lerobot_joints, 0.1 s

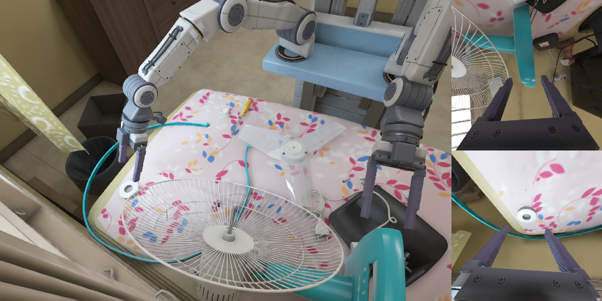R joints 19 54 60 0 34 0, 939 -408 814, 50 -17 -85, 32 95 0, 80. L joints -2 16 128 24 -32 -15, 820 220 930, 89 19 -41, -20 98 0, 62. Torso joints 538. Camera 1110 114 1434, -45 -39 -80, -52 85 -12
{"right_j1.pos": 18.7, "right_j2.pos": 53.7, "right_j3.pos": 59.8, "right_j4.pos": 0.4, "right_j5.pos": 34.5, "right_j6.pos": -0.4, "right_grip.pos": 100, "left_j1.pos": -1.9, "left_j2.pos": 15.8, "left_j3.pos": 128.4, "left_j4.pos": 24.0, "left_j5.pos": -32.0, "left_j6.pos": -15.0, "left_grip.pos": 77, "t1.pos": 538.5}

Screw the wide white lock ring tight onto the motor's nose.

{"right_j1.pos": 18.7, "right_j2.pos": 53.7, "right_j3.pos": 59.8, "right_j4.pos": 0.4, "right_j5.pos": 34.5, "right_j6.pos": -0.4, "right_grip.pos": 100, "left_j1.pos": -0.7, "left_j2.pos": 21.1, "left_j3.pos": 123.2, "left_j4.pos": 22.0, "left_j5.pos": -31.8, "left_j6.pos": -13.8, "left_grip.pos": 77, "t1.pos": 538.5}
